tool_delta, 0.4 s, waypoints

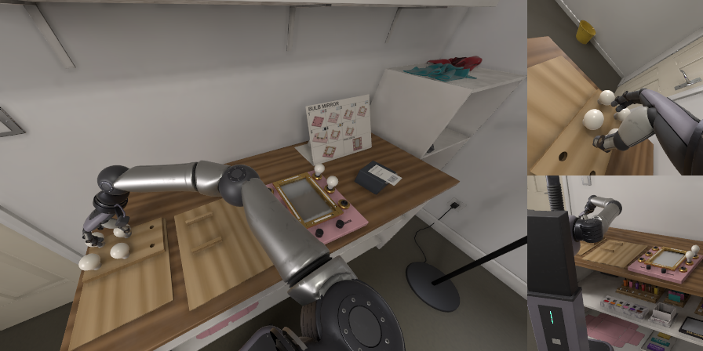R -424 466 245, 2 100 -1, -93 2 -37, 57, tips 12 4 104, 20 74 105, 5 74 105, -9 34 55. Base. Head -40 43. Camera 600, 0 68 73, 100 0 0

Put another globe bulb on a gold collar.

R500521527497498489501t500500500i501500500m500501500r500501500 B500499500
